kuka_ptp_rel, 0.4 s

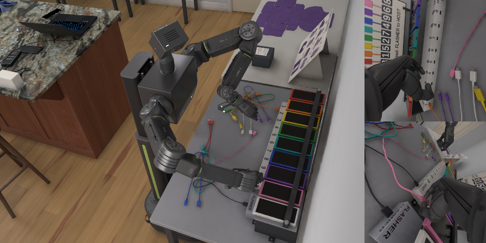R joints -62 129 34 89 -22 46 70, 526 -262 101, 24 4 -97, -15 99 0, 2, tips 13 29 91, 15 49 92, 5 38 53, -9 36 47, -18 35 43. L joints 117 23 -134 142 40 -81 91, 409 120 111, 26 47 -85, -88 47 -1, 15, tips 14 -20 91, 14 -59 91, 5 -36 63, -8 -33 56, -18 -33 50. Torso joints 740. Base. Camera 712 -1091 1370, -35 61 -71, 91 39 -11

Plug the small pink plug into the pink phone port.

R: PTP_REL {A1 -0.59, A2 1.72, A3 -0.05, A4 -2.21, A5 0.59, A6 1.03, A7 0.94}
R: GRIP(0.0)
L: GRIP(15.3)
